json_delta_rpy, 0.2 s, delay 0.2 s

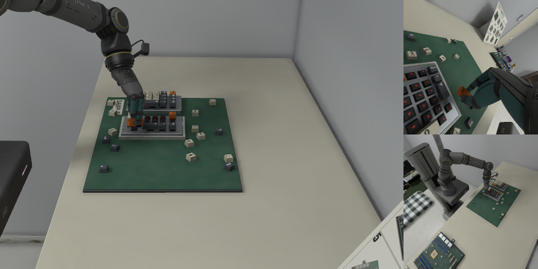R 431 147 67, 1 1 -100, 38 -92 -1, 4, tips 13 28 104, 13 51 105, 6 38 53. Base. Camera 520 -911 607, 5 87 -48, 100 -4 3

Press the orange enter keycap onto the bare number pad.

{"arm": {"position": {"x": -0.9, "y": 3.0, "z": -4.9}, "rotation": {"roll": -0.2, "pitch": -0.3, "yaw": -2.2}, "grip": 0.00}}
